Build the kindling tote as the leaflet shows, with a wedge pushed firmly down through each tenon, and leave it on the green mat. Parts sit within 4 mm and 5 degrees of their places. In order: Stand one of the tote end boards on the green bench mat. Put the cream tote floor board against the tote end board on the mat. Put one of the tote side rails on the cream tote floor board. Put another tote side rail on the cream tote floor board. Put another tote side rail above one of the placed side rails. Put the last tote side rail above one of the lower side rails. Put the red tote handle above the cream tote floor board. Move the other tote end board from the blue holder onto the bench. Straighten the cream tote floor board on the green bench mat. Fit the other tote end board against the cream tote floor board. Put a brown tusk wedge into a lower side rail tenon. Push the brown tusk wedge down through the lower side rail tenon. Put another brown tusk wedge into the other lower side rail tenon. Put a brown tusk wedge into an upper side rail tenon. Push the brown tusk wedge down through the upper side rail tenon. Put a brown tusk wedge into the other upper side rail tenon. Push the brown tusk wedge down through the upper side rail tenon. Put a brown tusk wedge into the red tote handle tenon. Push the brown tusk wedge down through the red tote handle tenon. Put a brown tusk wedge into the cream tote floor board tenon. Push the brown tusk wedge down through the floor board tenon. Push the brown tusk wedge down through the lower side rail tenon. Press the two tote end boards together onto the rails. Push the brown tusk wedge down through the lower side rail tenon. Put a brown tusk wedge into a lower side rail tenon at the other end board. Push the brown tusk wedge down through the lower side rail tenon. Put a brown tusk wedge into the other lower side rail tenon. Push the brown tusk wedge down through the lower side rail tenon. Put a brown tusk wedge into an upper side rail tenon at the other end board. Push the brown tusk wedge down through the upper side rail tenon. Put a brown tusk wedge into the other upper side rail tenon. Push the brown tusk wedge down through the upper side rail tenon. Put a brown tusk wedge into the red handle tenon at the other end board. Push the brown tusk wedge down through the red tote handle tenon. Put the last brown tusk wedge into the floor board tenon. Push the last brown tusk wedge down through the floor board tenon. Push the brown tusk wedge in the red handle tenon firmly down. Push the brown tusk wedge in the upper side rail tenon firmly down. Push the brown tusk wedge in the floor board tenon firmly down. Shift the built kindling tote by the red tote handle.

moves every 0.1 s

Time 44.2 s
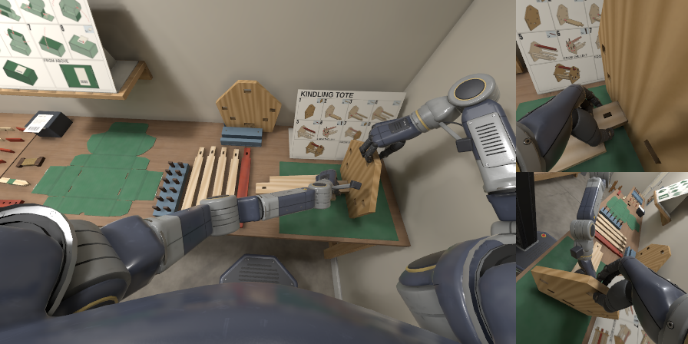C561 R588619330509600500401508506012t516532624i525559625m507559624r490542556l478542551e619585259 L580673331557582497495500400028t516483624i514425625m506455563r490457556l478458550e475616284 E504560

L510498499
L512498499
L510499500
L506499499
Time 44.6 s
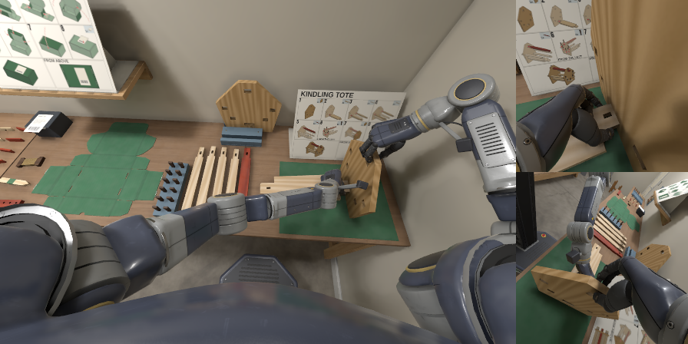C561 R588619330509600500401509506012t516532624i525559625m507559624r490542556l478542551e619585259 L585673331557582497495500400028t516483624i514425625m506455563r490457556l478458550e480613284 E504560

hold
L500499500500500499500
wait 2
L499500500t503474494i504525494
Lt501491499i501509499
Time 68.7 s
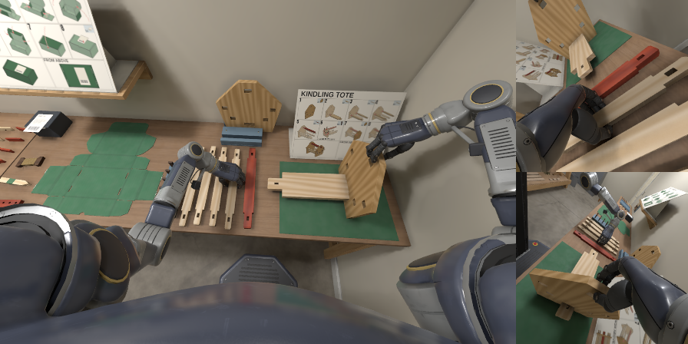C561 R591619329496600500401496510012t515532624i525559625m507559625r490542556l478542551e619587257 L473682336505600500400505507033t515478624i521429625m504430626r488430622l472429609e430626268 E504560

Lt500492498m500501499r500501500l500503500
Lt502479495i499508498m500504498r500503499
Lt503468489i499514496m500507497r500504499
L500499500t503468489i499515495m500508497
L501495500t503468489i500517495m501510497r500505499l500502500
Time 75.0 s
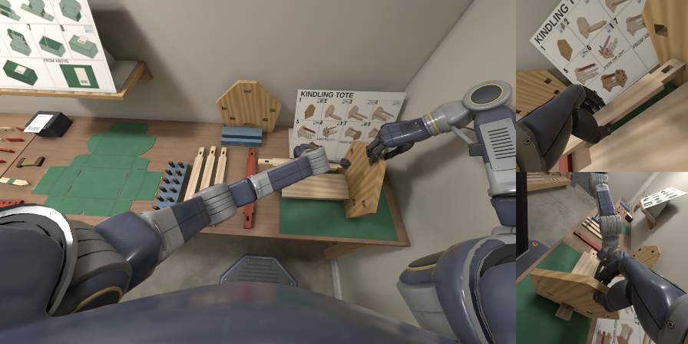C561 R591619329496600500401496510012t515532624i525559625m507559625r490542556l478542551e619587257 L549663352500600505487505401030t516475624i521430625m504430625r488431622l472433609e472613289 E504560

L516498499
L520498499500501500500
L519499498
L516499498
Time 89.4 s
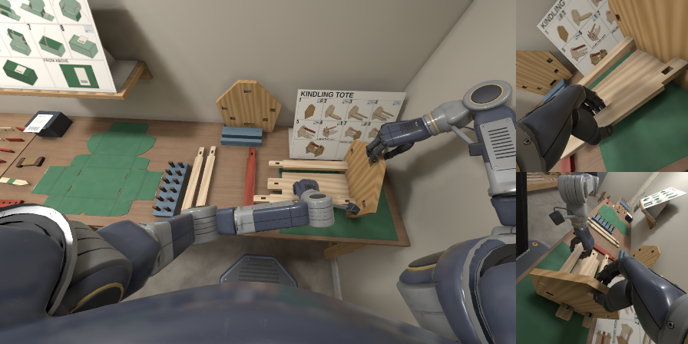C561 R591619329496600500401496510012t515532624i525559625m507559625r490542556l478542551e619587257 L544663313501600500488500401030t517478624i521433625m504434626r488435621l472438609e462622280 E504560

hold
hold
L501500500500501500500
L503500500
L507499501500501500500
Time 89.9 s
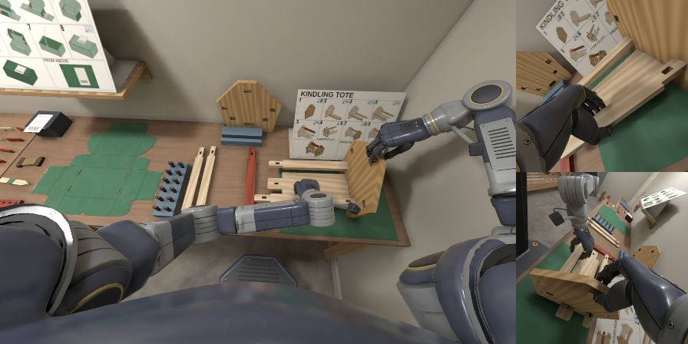C561 R591619329496600500401496510012t515532624i525559625m507559625r490542556l478542551e619587257 L545663313501600500487500401030t517478624i521433625m504434626r488435621l472438609e463622280 E504560

L510499502500502500500
L515499501
L519499499500501500500
L520499498
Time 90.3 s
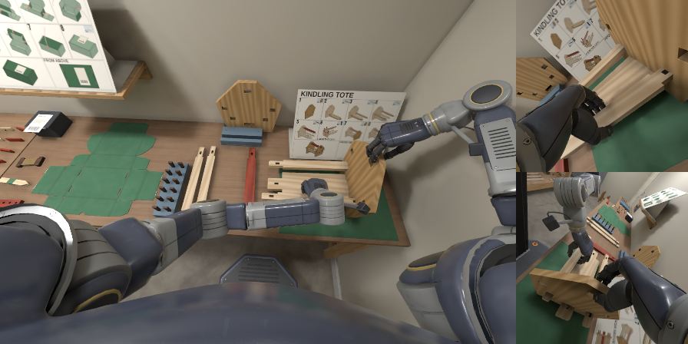C561 R591619329496600500401496510012t515532624i525559625m507559625r490542556l478542551e619587257 L551663313500600500485500401030t516478624i521433625m504434626r488435621l472438609e468619282 E504560

L517500498
L511501499500500498500
L506501499500500497500
L501502499500500497500
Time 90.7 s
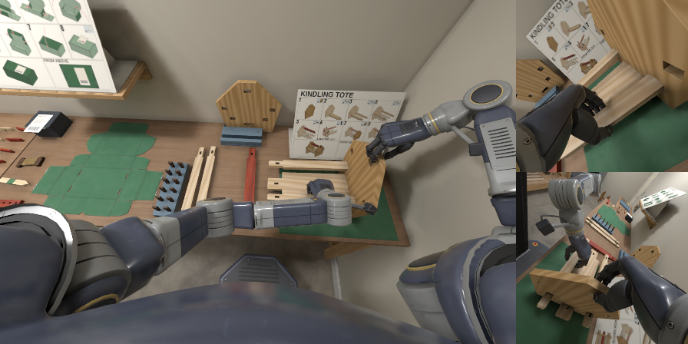C561 R591619329496600500401496510012t515532624i525559625m507559625r490542556l478542551e619587257 L557663313502600500485500401030t516478624i521433625m504434626r488435621l472438609e472617283 E504560

L500502499
hold
hold
hold
hold
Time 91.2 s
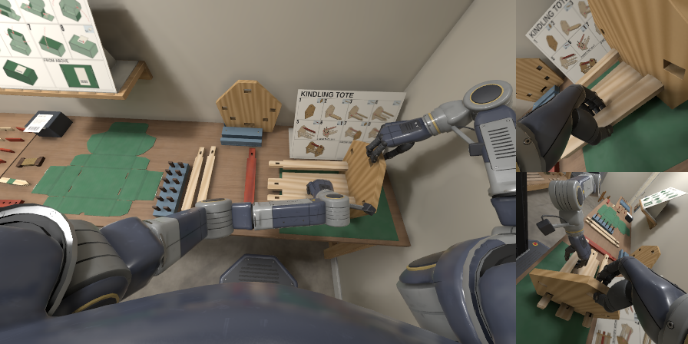C561 R591619329496600500401496510012t515532624i525559625m507559625r490542556l478542551e619587257 L557664313504600500485500401030t516478624i521433625m504434626r488435622l472438609e472618282 E504560

Lt502477494i500510497m501508497r500503499
Lt501492498i500503499m500503499r500501500
Lt500501500i500499500m500499500r500499500l500499500
Lt499502500i500498500m500498500r500498500l500497500
Lt500503500i500497500m500497500r500496500l500496500
Lt500503500i500496500m500496500r500495500l500495500
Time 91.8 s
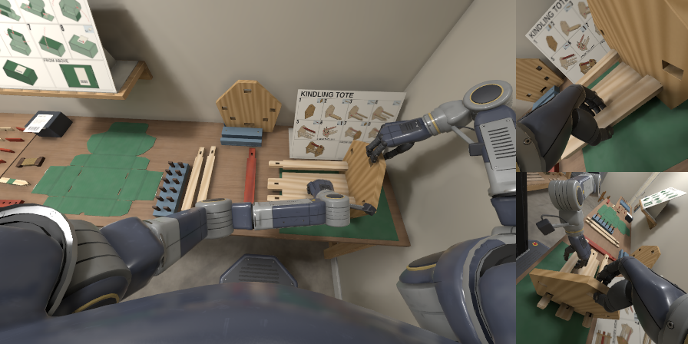C561 R591619329496600500401496510012t515532624i525559625m507559625r490542556l478542551e619587257 L557664313504600500485500401035t516481624i521430625m504431626r488432622l472435609e472618282 E504560

L499500500i500495500m500494500r500493500l500489500
Lt499500500i500497500l500489500
L499499500t499498500
L498494500
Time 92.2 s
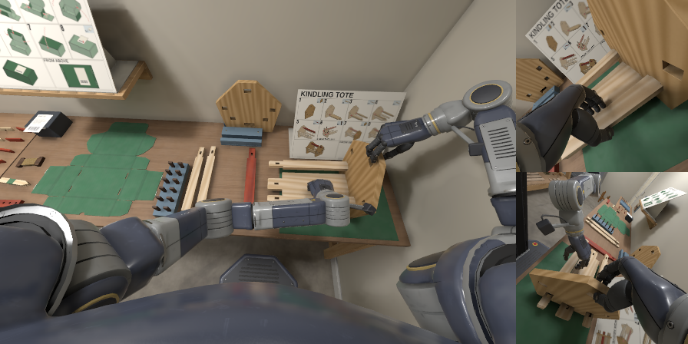C561 R591619329496600500401496510012t515532624i525559625m507559625r490542556l478542551e619587257 L557664313504600500485500401042t516482624i521426625m504426626r488426622l472424610e472618282 E504560

L496487500500501499500
L486484503500505500500e484504504
L474485506500510501500e472508502
L463491508500514500500
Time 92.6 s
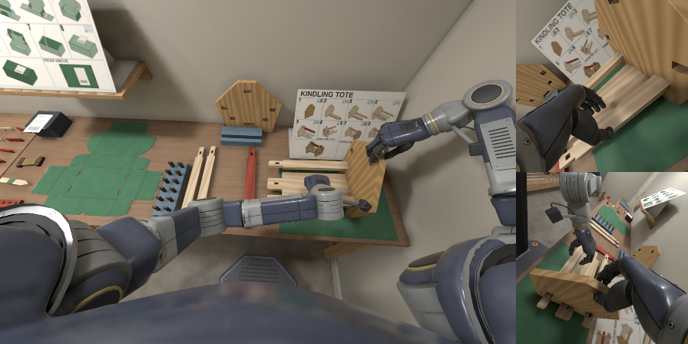C561 R591619329496600500401496510012t515532624i525559625m507559625r490542556l478542551e619587257 L551657315504600499477500403040t515481624i521426625m504425626r488425622l472423609e464620283 E504560

L456497510500516500500
R500506499500501499500 L454500510500517501500
L454500510500518501500
L453499511501518501500
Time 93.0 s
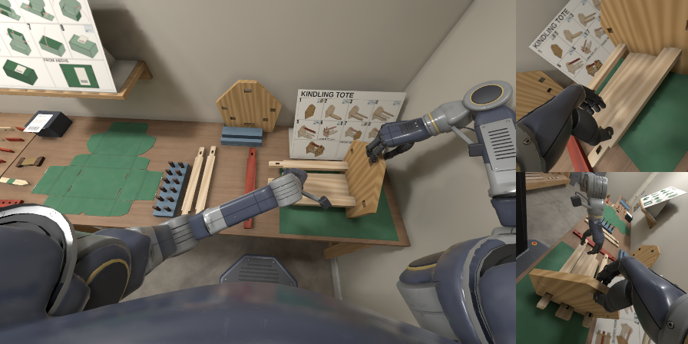C561 R591619329497600500401497510012t515532624i525559625m507559625r490542556l478542551e619587257 L531657319503600498453500412040t515481624i521426625m504425626r488425622l472423609e446628271 E504560

L453499512501517501500
L454500511501517501500
L454501511501518501500
L453503512501518501500
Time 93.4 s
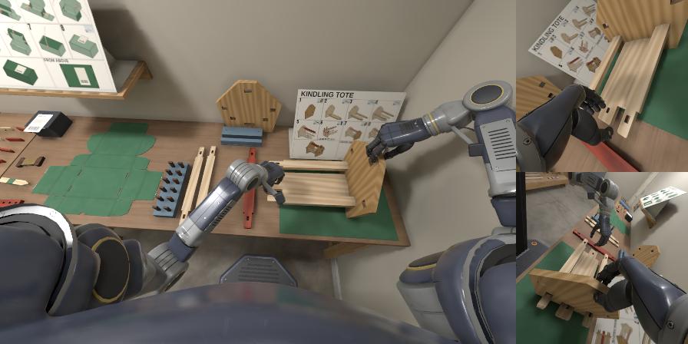C561 R591619329497600500401497510012t515532624i525559625m507559625r490542556l478542551e619587257 L510656324503600499431501428040t515481624i521426625m504425626r488425622l472423609e441631253 E504560

L453505512501518501500
L453508511500518501500
L453509511500518501500e490499507
L453509511501518501500
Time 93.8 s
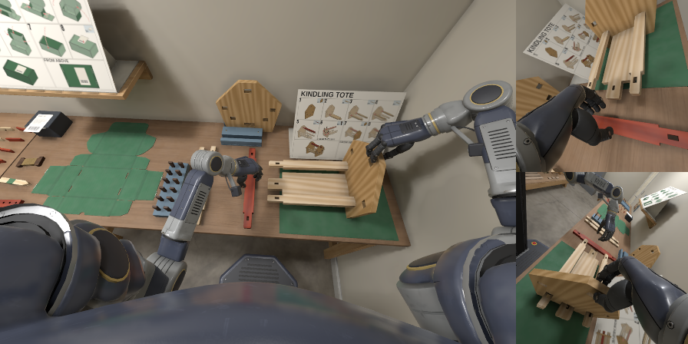C561 R591619330497600500401497510012t515532624i525559625m507559625r490542556l478542551e619587257 L490659330502600499414501449040t515481624i521426625m504425626r488425622l472423609e440631251 E504560

L453509511501518501500
L453509511500518501500
L453509511500518501500
L454509511500517501500
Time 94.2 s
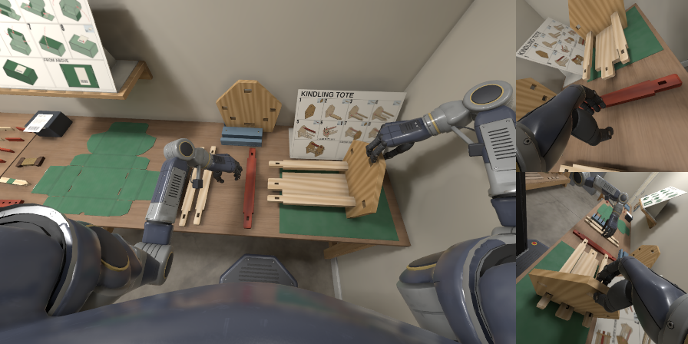C561 R591619329497600500401497510012t515532624i525559625m507559625r490542556l478542551e619587257 L471663334501600499404501471040t515481624i521426625m504425626r488425622l472423609e431629258 E504560

L454509511500517501500
L455509511501517501500
L459508510501516501500e475484522
L470505507500512501500
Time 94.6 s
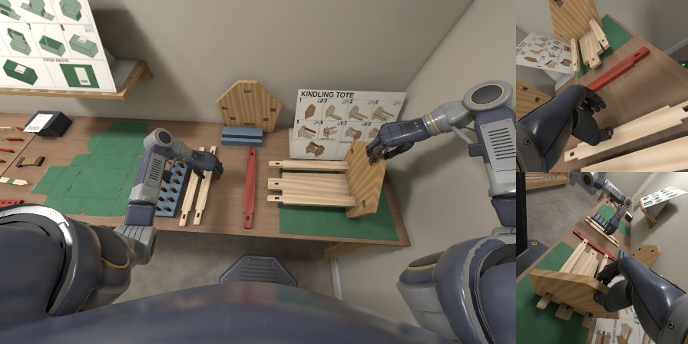C561 R591619329497600500401497510012t515532624i525559625m507559625r490542556l478542551e619587257 L449668340500600500400500500040t515481624i521426625m504425626r488425622l472423609e421623268 E504560

L482503504500507500500
L492501501500503500500
hold
hold
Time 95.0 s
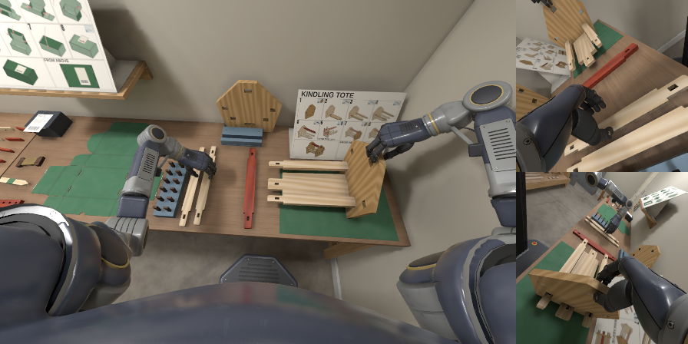C561 R591619329497600500401497510012t515532624i525559625m507559625r490542556l478542551e619587257 L444669341501600500400501507040t515481624i521426625m504425626r488425622l472423609e418621271 E504560

hold
L501500500
hold
L501503499
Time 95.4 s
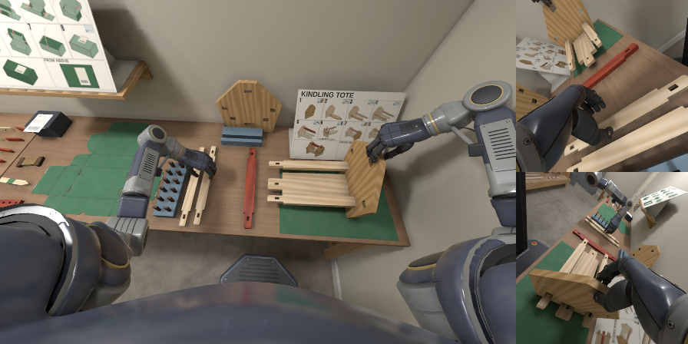C561 R591619329497600500401497510012t515532624i525559625m507559625r490542556l478542551e619587257 L444669341500600500400500507040t515481624i521426625m504425626r488425622l472423609e418621271 E504560

L501510499
L501517499
L501523499500501501500
L501522499
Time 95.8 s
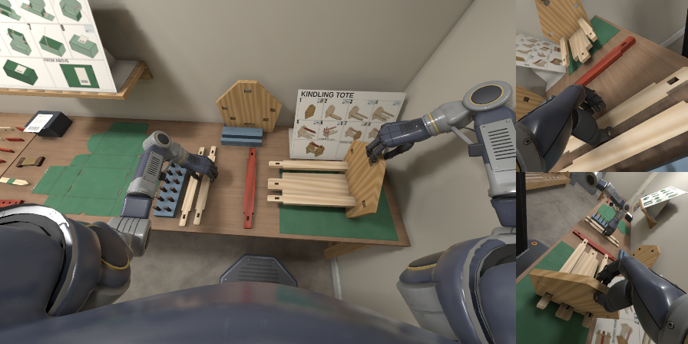C561 R591619329497600500401497510012t515532624i525559625m507559625r490542556l478542551e619587257 L444677341499600500400500507040t515481624i521426625m504425626r488425622l472423609e419621271 E504560

L501516499
L502511499
L503507499
L504504499
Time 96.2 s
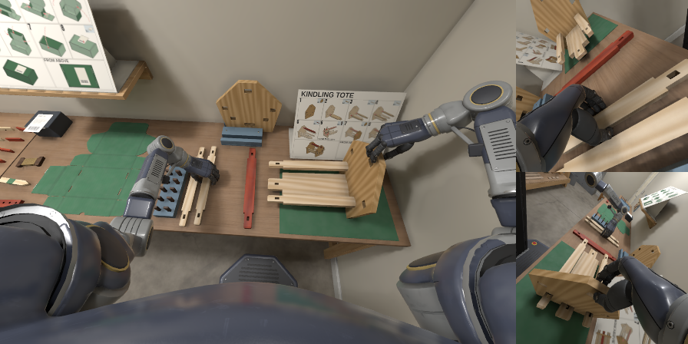C561 R591619329497600500401497510012t515532624i525559625m507559625r490542556l478542551e619587257 L444682341500600500400500507041t515481624i521426625m504425626r488425622l472423609e420622271 E504560

L503502500t500499500
L502501500
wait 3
Lt499499500
hold
hold
Lt500494500i500505500m500506499r500505500l500504500
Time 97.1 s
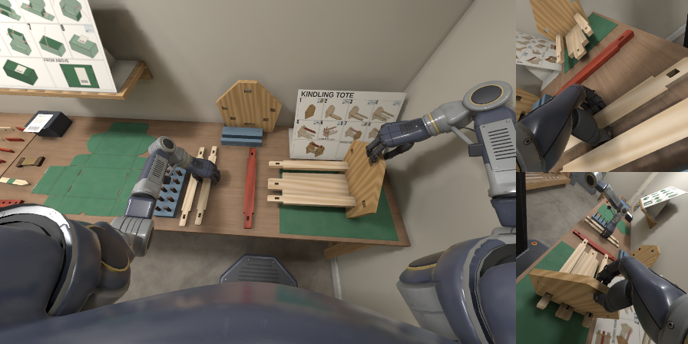C561 R591619329497600500401497510012t515532624i525559625m507559625r490542556l478542551e619587257 L445682341500600500400500507040t515481624i521426625m504425626r488425622l472423609e420622272 E504560

Lt500495500
Lt500501500i500505500m500506500r500505500l500504500
Lt500497500i500502500m500501500r500506500l500506500
L501500499t502483496i500507498m501503499
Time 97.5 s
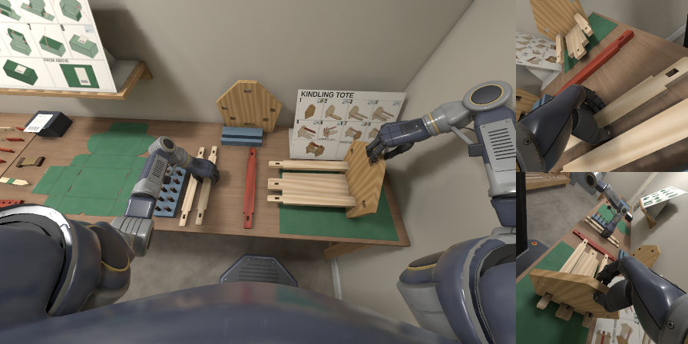C561 R591619329497600500401497510012t515532624i525559625m507559625r490542556l478542551e619587257 L445682341500600500400500507034t515480625i521430626m504431626r488431622l472428609e420622272 E504560

Lt503470491i500512497m501505498r500504499l501504500
L501498500t503466488i500515495m500507497r500506498
L501495500
L501489500500499500500i499518495m500509497l500502500
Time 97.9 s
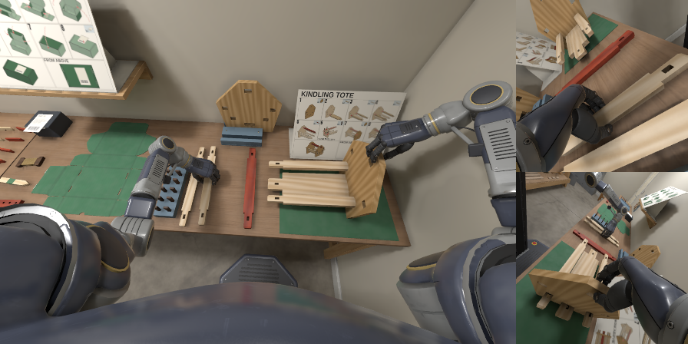C561 R591619329497600500401497510012t515532624i525559625m507559625r490542556l478542551e619587257 L445681341499600500400499507030t516475624i521430625m504430625r487432622l473432609e420622271 E504560

L503481500500498500500
L509472501500496500500
L517466502500493500500
L525465504500489500500
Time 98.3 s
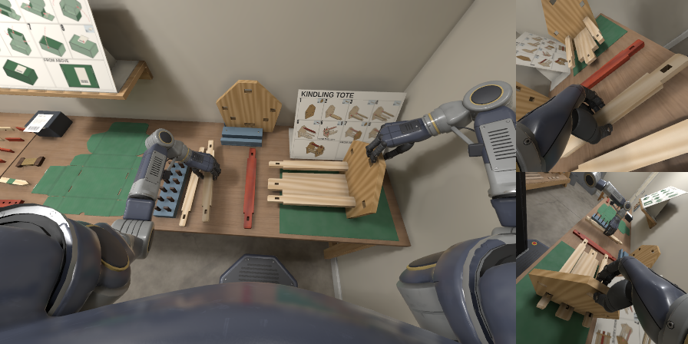C561 R591619329497600500401497510012t515532624i525559625m507559625r490542556l478542551e619587257 L449670341500600500400500501030t517475624i520430625m504431625r487432622l473434610e421623270 E504560

L532467506500486499500e505503498
L536472507500485499500t500469489
L538481507500484500500
L540488507500482500500
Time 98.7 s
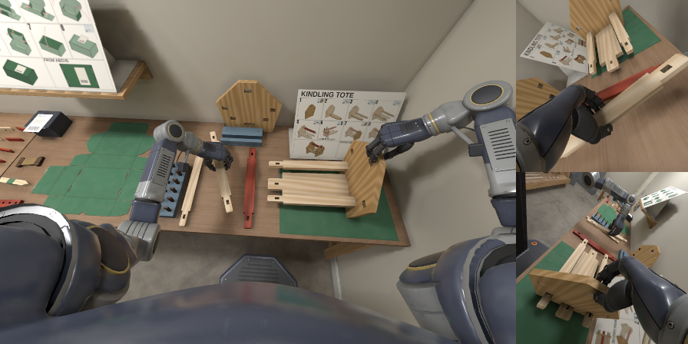C561 R591619329497600500401497510012t515532624i525559625m507559625r490542556l478542551e619587257 L464658345500600500402500478030t516475624i520430625m504431625r487432622l473434610e425624269 E504560

L540490507501482499500
L540490507501482499500
L540490507501482499500
L541491507500482499500
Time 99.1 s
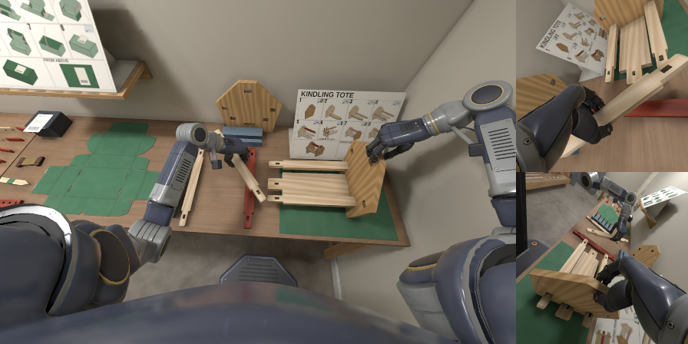C561 R591619329497600500401497510012t515532624i525559625m507559625r490542556l478542551e619587257 L480654348500600501411501455030t516475624i520430625m504431625r487432622l473434610e430626270 E504560

L541491507500482499500t499469489r501506498
L540490508501482500500
L540490508501482500500
L540490508501482499500
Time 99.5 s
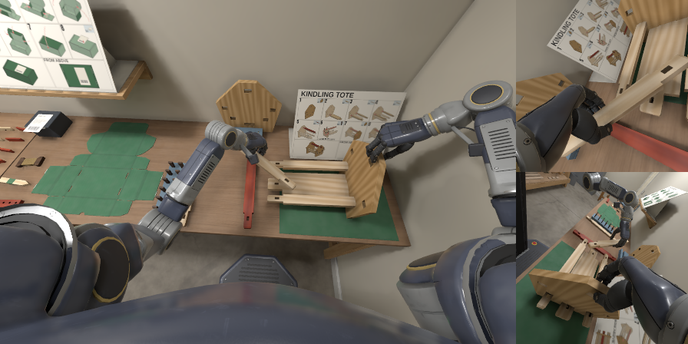C561 R591619329497600500401497510012t515532624i525559625m507559625r490542556l478542551e619587257 L500650352500600501429501430030t516475624i520430625m504431625r487432622l473434610e436624277 E504560

L540491507500482499500
L540492507500482499500e519489525
L540494507501482499500e523487525
L540497507501481499500t498469489r501505499
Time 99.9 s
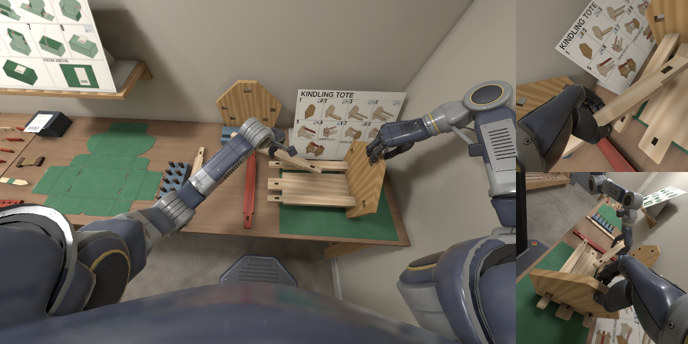C561 R591619329497600500401497510012t515532624i525559625m507559625r490542556l478542551e619587257 L518647355501600502451502413030t516475624i520430625m504431625r487432622l473434610e445620287 E504560

L540500507500481499500
L539502507500482499500
L538503508501483500500
L533503506501485500500
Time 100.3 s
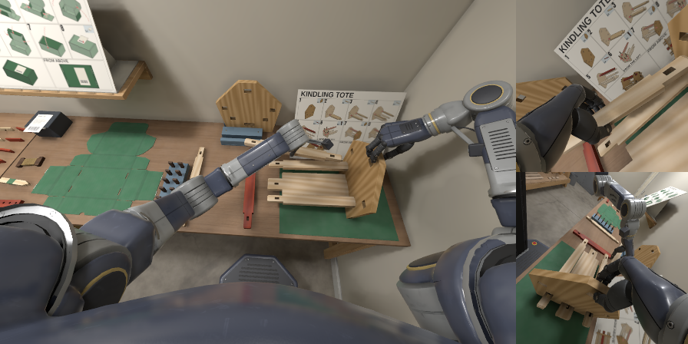C561 R591619329497600500401497510012t515532624i525559625m507559625r490542556l478542551e619587257 L536648359500600502477502403030t514475624i520430625m504430625r488431622l473434610e461612295 E504560

L523501504501489499500
L513500502501494499500
R500506499
L500500500
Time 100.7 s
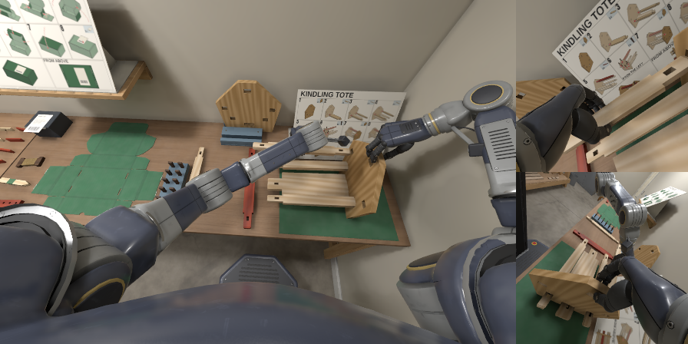C561 R591619329497600500401497510012t515532624i525559625m507559625r490542556l478542551e619587257 L543648360501600503488503401030t514476624i520430625m504430625r488431622l473434610e469608297 E504560

hold
hold
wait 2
L499500499
L498500499
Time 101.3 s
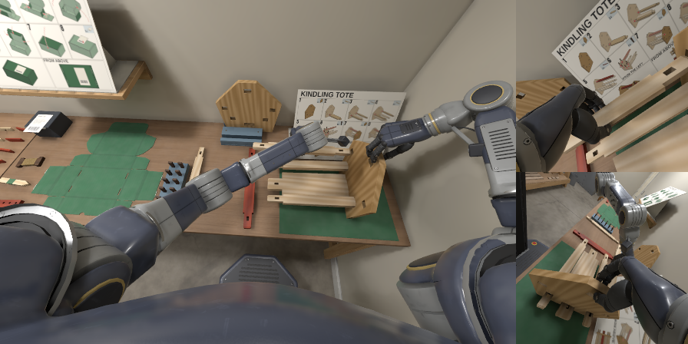C561 R591619329497600500401497510012t515532624i525559625m507559625r490542556l478542551e619587257 L543648360501600503488503401030t514476624i520430625m504430625r488431622l473434610e469608296 E504560

hold
L499499499
hold
Lt505470490r501507498
Li500515496
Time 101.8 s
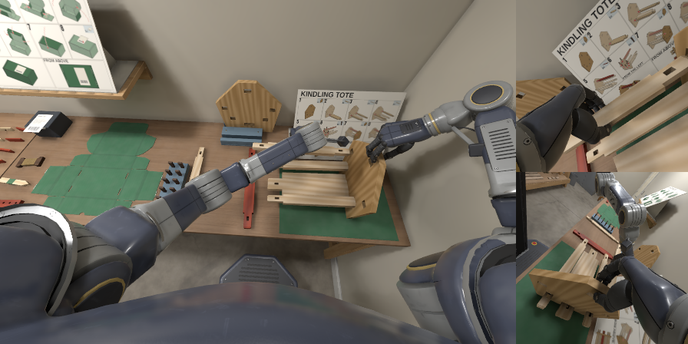C561 R591619329497600500401497510012t515532624i525559625m507559625r490542556l478542551e619587257 L543648360501600503488503401030t515476624i520430625m504431625r488431622l473434610e468609296 E504560

Lt505470490
Lt502470490r500505498
Lt499470490r500504499
Lt496470490r500503499
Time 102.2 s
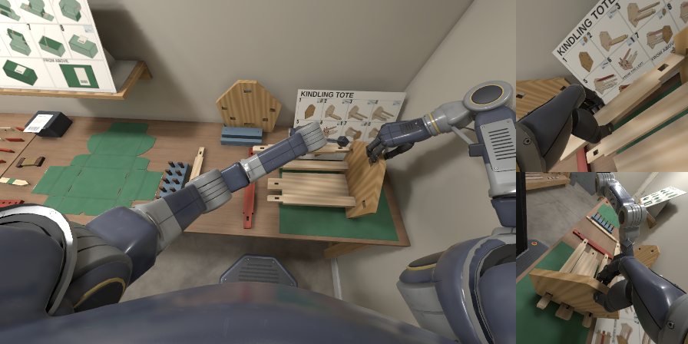C561 R591619329497600500401497510012t515532624i525559625m507559625r490542556l478542551e619587257 L543648360501600503488503401030t519475624i521430625m504431625r488433621l473434610e468609296 E504560

hold
hold
hold
hold
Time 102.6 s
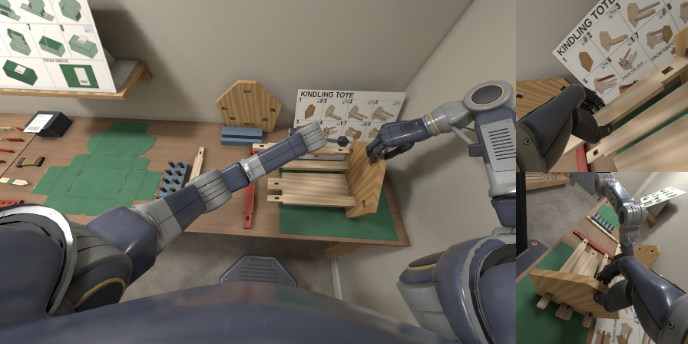C561 R591619329497600500401497510012t515532624i525559625m507559625r490542556l478542551e619587257 L543648360501600503488503401030t516475624i521430625m504431625r487432622l473434610e468609296 E504560

L500498499499500500500
L501497498498500500500
L501497498497500500500
L501497498497500500500
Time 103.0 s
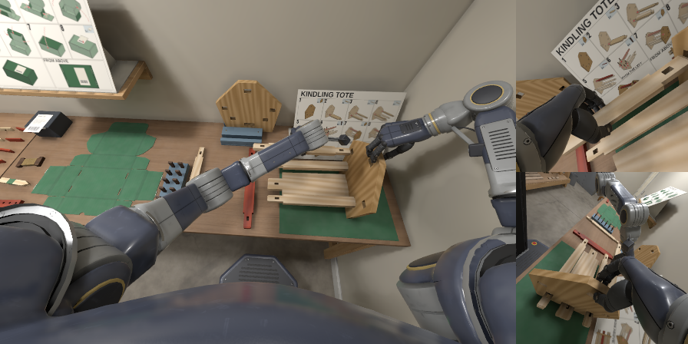C561 R591619329497600500401497510012t515532624i525559625m507559625r490542556l478542551e619587257 L543648359501600500488500401030t515475624i521430625m504431625r487432622l473434610e469608297 E504560

L503498499
L505499499
L506499499
L507499499
